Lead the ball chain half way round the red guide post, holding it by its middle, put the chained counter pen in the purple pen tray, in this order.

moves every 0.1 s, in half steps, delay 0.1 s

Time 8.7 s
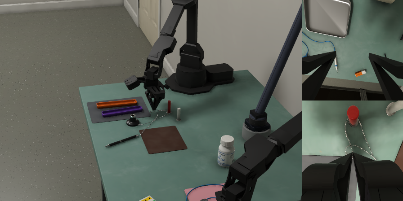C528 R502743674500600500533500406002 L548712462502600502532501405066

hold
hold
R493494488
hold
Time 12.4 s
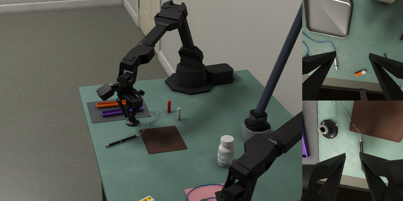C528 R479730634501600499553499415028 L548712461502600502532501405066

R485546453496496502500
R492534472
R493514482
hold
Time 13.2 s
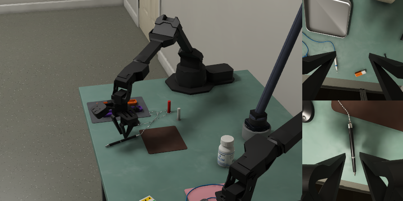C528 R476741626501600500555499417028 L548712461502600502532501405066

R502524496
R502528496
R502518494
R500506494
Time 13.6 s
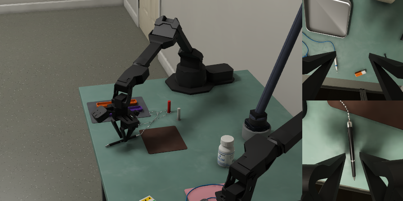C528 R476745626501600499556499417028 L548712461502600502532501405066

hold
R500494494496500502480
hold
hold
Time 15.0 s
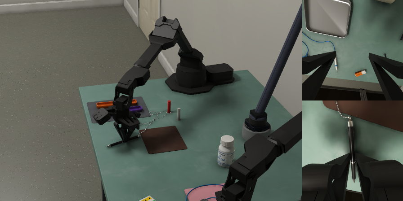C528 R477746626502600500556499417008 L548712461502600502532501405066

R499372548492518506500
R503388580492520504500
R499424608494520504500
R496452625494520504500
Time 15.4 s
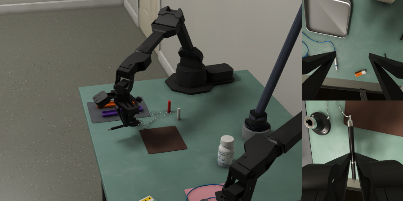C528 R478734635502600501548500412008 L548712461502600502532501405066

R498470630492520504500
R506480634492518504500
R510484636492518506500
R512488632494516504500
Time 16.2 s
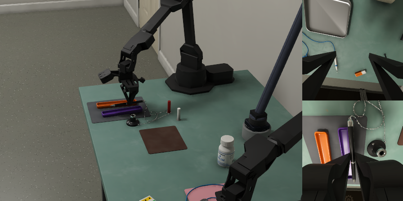C528 R480736674501600500531499405008 L548712461502600502532501405066

R484520505
hold
hold
hold
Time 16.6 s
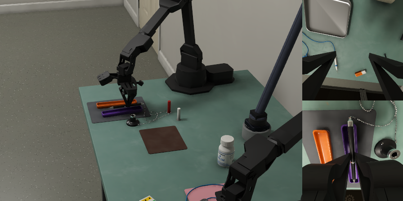C528 R478739676500600498530498405008 L548712461502600502532501405066

hold
R486500497
R474504496500498502500
R465508492498496502500
R463508490
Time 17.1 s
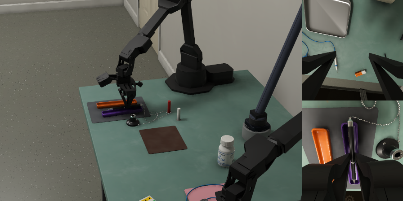C528 R477741676500600499530499405008 L548712461502600502532501405066

R473510492
R482510493
R488506493
hold
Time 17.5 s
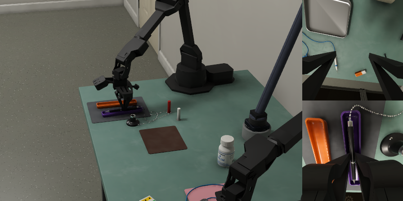C528 R474744676500600499532499405008 L548712461502600502532501405066

hold
hold
R494492496498500502503
hold
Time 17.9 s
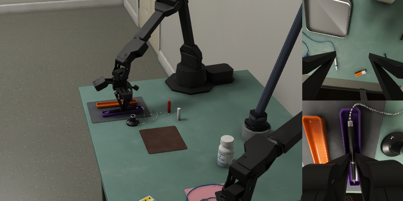C528 R474744676500600499532499405008 L548712461502600502532501405066

R494490494
R494474494
R494454492
R495428490
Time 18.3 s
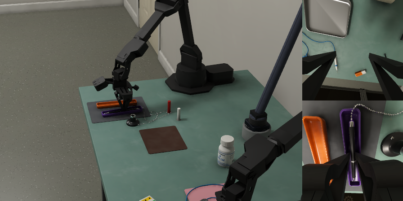C528 R474744676501600499532499405011 L548712461502600502532501405066

R499402490496500502540
R517386491498500494540
R542382495503500482540
R566386498506500472537
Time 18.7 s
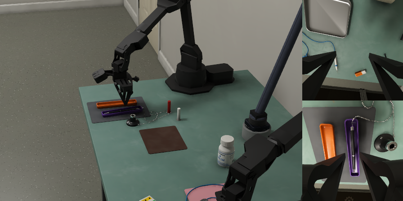C528 R476733676504600501531500405033 L548712461502600502532501405066

R582392501508500467500
R580406499506500470500
R568422496503500478500
R542442495499500488500
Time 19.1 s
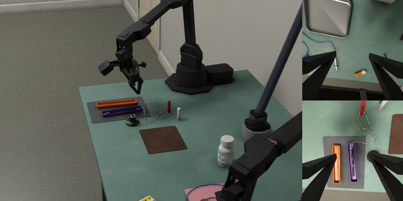C528 R488721677524597508531500405066 L548712461502600502532501405066

R522460495
R506470494496500500500
hold
hold
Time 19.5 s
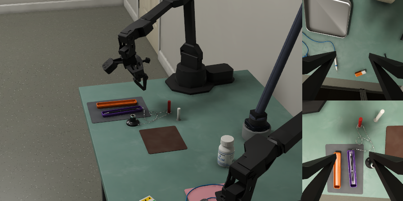C528 R492717677529595509531500405066 L548712461502600502532501405066

hold
hold
hold
hold
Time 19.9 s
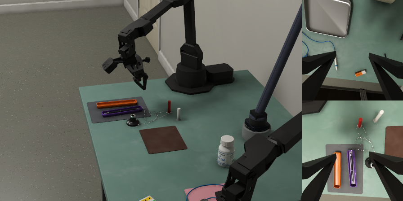C528 R492717677529595509531500405066 L548712461502600502532501405066

hold
hold
hold
hold
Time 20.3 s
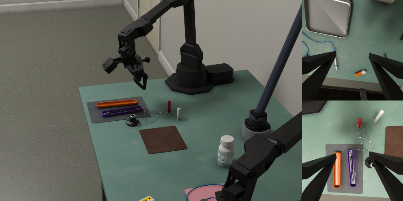C528 R492717677529595509531500405066 L548712461502600502532501405066

done
